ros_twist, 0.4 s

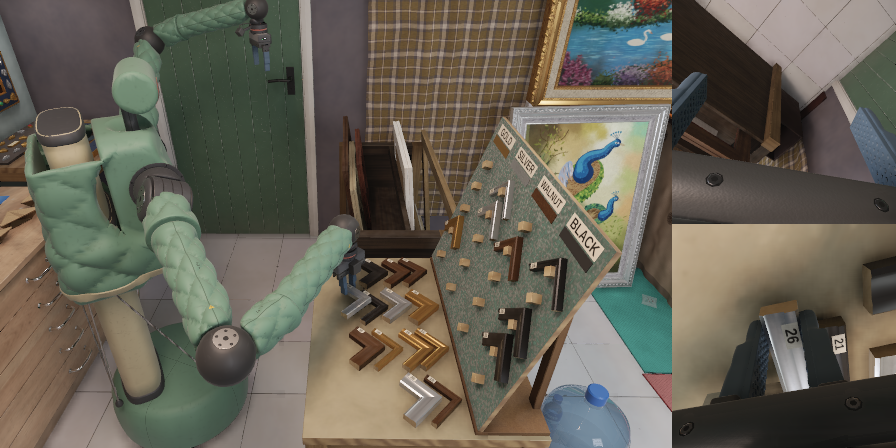R 506 -513 781, 5 -3 -100, 96 27 4, 25. L 609 376 1240, 0 0 -100, 0 100 0, 110. Base. Camera -27 -1444 1689, 40 75 -54, 88 -47 -1

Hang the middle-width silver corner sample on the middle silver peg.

right_twist: {linear: {x: 0.147, y: -0.083, z: 0.134}, angular: {x: -0.34, y: -0.62, z: 0.00}}
right_gripper: {position: 0.000}
left_twist: {linear: {x: -0.001, y: 0.000, z: 0.000}, angular: {x: 0.00, y: 0.00, z: 0.00}}
left_gripper: {position: 0.110}
cmd_vel: {linear: {x: 0.000, y: 0.000}, angular: {z: 0.000}}
